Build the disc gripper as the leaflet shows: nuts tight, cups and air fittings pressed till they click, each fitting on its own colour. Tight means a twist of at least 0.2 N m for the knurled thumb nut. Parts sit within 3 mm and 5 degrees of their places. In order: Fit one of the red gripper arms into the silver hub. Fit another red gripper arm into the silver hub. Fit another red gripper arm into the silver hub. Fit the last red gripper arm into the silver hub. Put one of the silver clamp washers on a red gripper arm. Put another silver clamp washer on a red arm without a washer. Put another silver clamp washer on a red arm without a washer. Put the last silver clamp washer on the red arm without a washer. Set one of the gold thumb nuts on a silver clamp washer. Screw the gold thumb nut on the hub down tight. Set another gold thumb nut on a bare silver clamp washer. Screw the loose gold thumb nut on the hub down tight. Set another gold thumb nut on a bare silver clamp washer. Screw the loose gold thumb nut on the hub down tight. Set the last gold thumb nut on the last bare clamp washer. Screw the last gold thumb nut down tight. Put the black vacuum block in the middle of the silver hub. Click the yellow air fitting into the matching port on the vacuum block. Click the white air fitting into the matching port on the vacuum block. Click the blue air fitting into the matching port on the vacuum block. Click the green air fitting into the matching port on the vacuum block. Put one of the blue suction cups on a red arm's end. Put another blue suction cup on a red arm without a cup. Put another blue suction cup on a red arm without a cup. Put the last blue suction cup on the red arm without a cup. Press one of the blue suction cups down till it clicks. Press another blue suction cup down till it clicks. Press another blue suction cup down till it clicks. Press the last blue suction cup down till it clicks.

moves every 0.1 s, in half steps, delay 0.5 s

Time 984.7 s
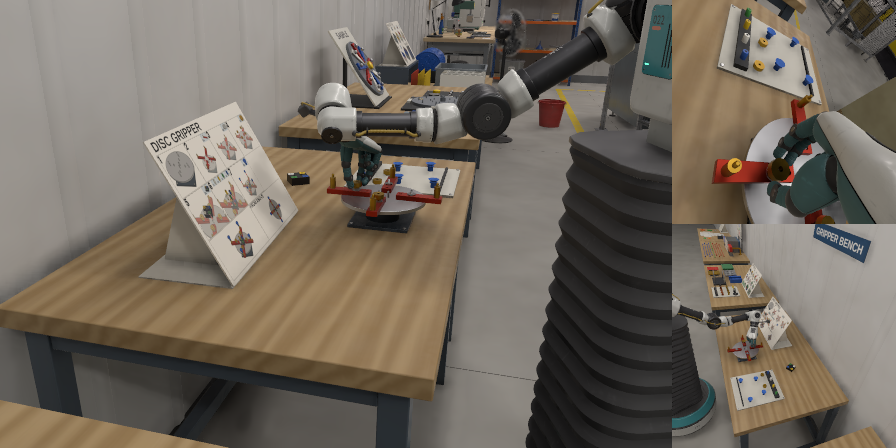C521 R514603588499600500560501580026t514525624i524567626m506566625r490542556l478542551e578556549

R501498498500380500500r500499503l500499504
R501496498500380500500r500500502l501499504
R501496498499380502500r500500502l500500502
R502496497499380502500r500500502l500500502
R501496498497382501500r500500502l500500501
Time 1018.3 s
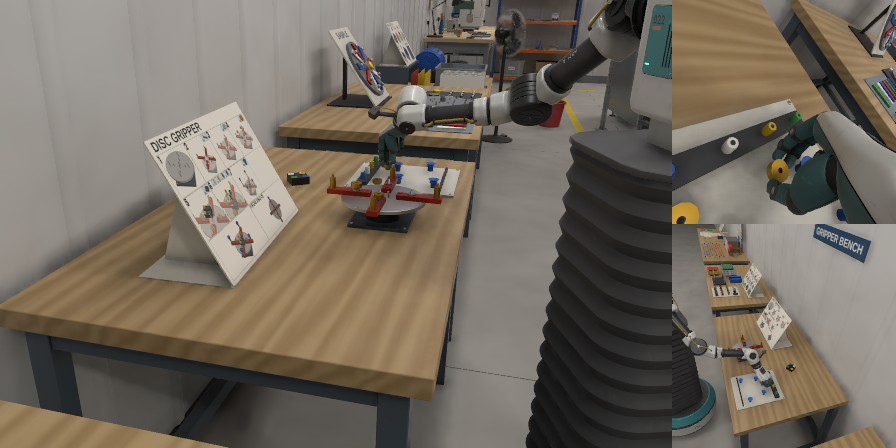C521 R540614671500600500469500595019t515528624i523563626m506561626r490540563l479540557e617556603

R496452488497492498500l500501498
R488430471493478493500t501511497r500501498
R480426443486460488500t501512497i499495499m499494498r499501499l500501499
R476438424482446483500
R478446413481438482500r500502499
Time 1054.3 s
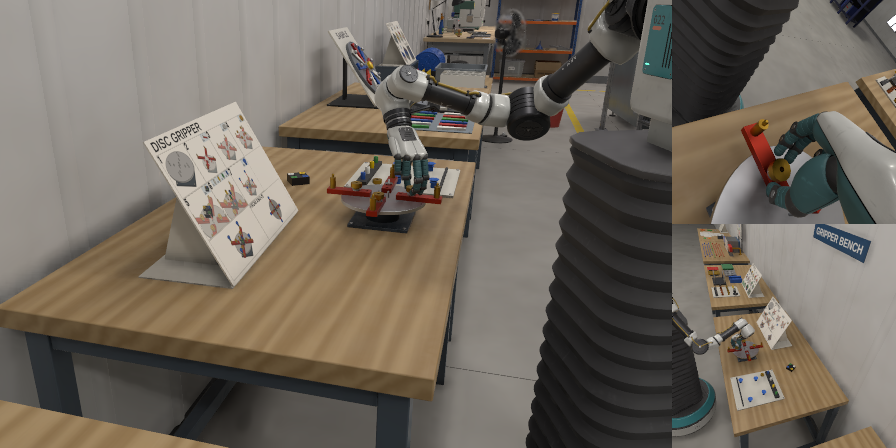C521 R546603579500600500530500405030t515525624i524570625m506569625r490540566l478540559e613563594

R501498498500526500500t500501500i499494500
R501498498500548500500t500506499i499498499m500497499
R503498499502574501500t500510497i499496498m500494498r500500498l501500498
R502496501502594501500t501515496i499494497m500493497r500500497
R501496498500600500500t502515496i499492498m500492497r500500497l501500497
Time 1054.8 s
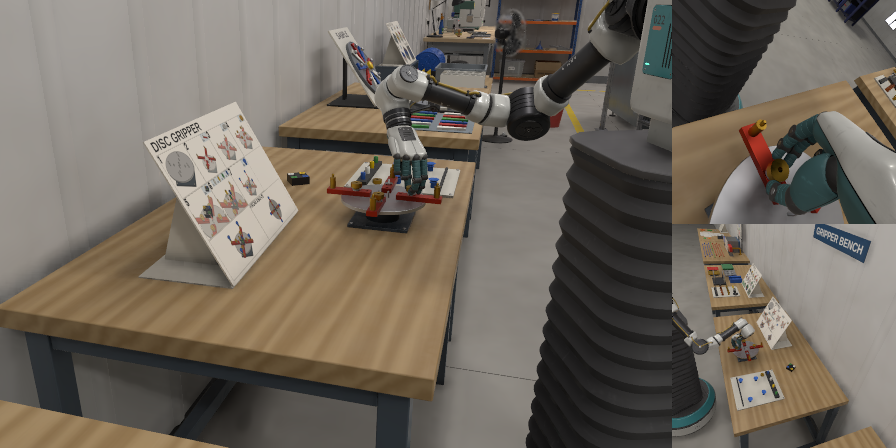C521 R546603579500600500528500404022t515526625i524563626m506564626r490540566l478540559e613563594

R501496498499596502500r500500497
R501496498499590502500m499491497r500500497l500500498
R501496498499586502500r500500497l500500498
R499496497500584500500r500500497l500500498
R501496496502584501500
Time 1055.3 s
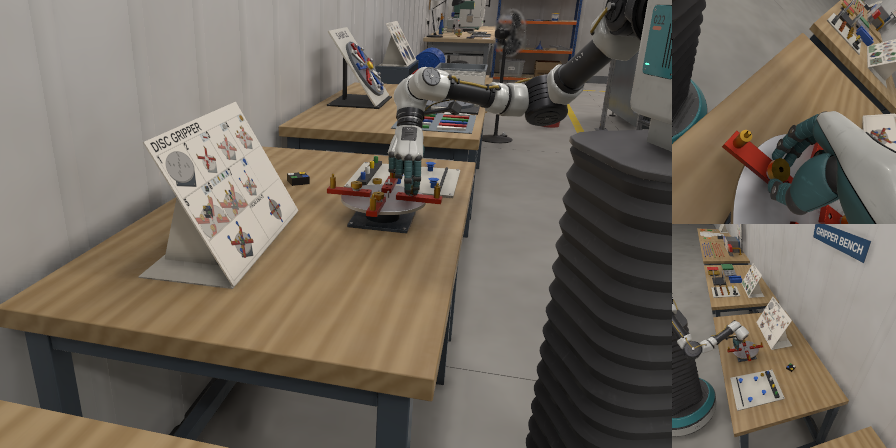C521 R546603579501600501474501403019t514529624i524562625m506563625r490540564l479540558e626557605

R501496496502590501500r500501497l500501498
R499496497502598501500
R499496497502604501500
R499496497502604501500t504513496i498493497r499501499l500501498
R499496497503604499500
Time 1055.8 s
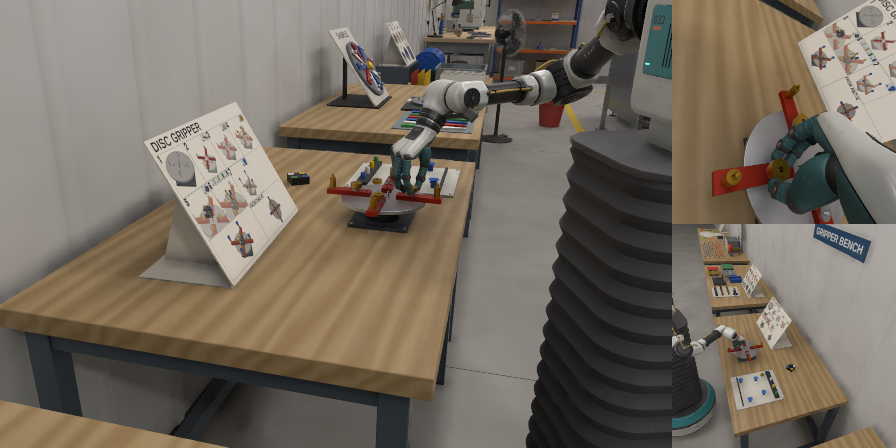C521 R546603579501600500415501447018t514529624i525562626m506563626r490540559l479540554e641547615

R499496497501610498500
R499496497501618498500t503514496r500502499
R499496497501624498500
R501496496501626498500
R501496496501616498500
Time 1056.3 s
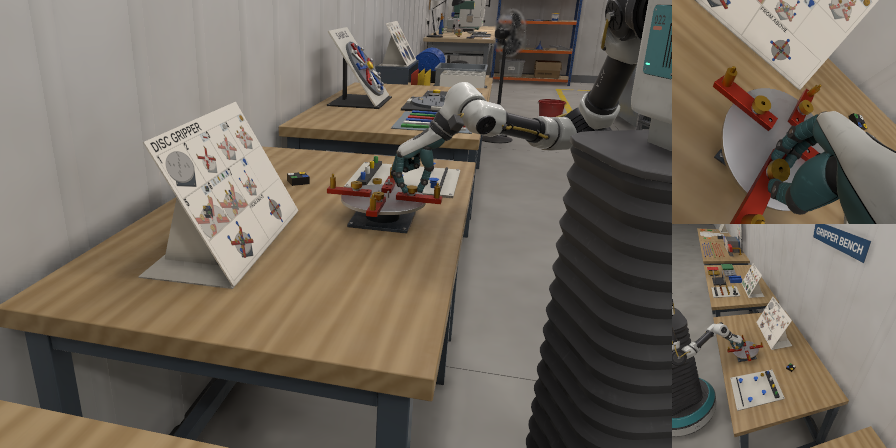C521 R546603579500600499404500527018t515529624i525562625m506562626r490541557l478541551e647573590

R501494496502602497500
R499494497502566497500
R499494497501530498500
hold
hold
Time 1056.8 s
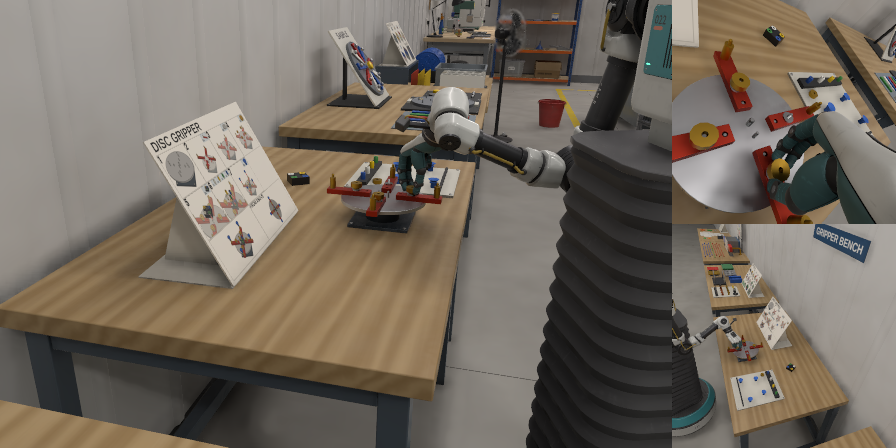C521 R546603579499600499470501595018t515529624i524562625m505562625r490543556l478542551e630586553

R499494497500498500500t502511497i499494498m500494497
R499494497500492500500t501504499i499498499m500498499
R499496497500472500500t500499500i500501500m500501500
R499496497500450500500t500497500i500503500m500503500
R502496497500420500500t500495500i500505500m500504500
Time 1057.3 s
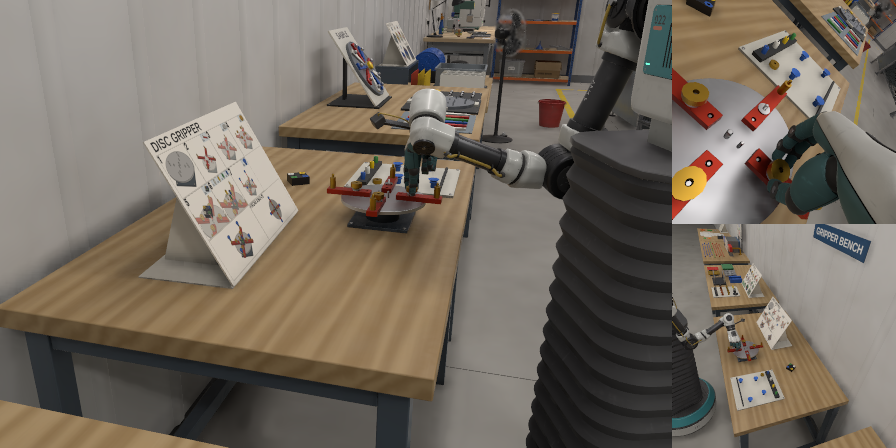C521 R546603579499600500508500600018t515529624i524562625m505562625r490543556l478542551e619584547

R502498497500392500500t500495500i500506500m500507500r500499502l500499501
R503498499500378500500t500498500m501505500r500498506l501498505
R503496499500376500500t500501500m501502500r500499504l500499504
R501496498500384500500r500497504l500500504
R501498496500392500500t500501500r500498504l500499504
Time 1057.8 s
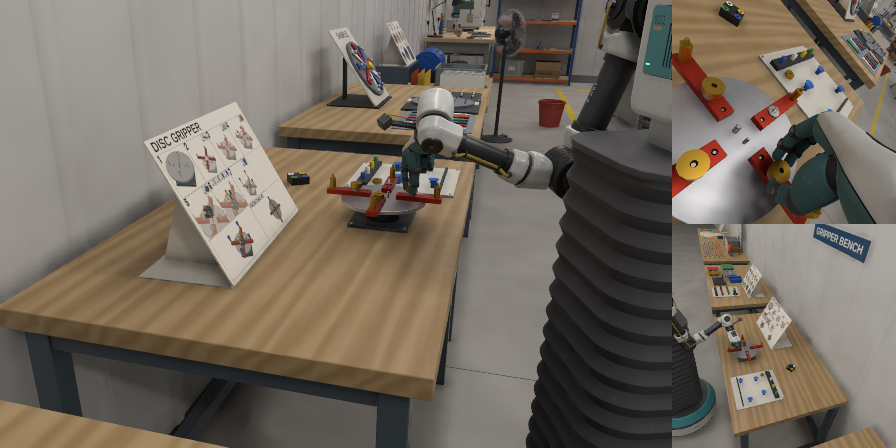C521 R545603579500600499484501599023t515526624i524564625m505565626r490543556l478542551e622585548

R502498494500398500500l501499504
R502498494497400501500
R501498496497400501500r500501502
R499498497498406499500l500500501
R498498499498412499500
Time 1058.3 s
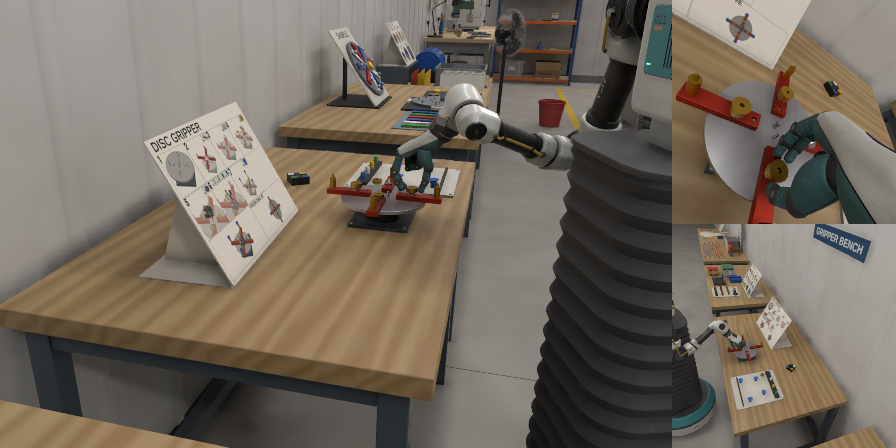C521 R546603580501600500409500541030t515524624i524569625m506570626r490540562l478540556e642582573

R498498499498416499500
R498498499498416499500
R500498500498416499500
R499498497498414499500
R499498497498408499500
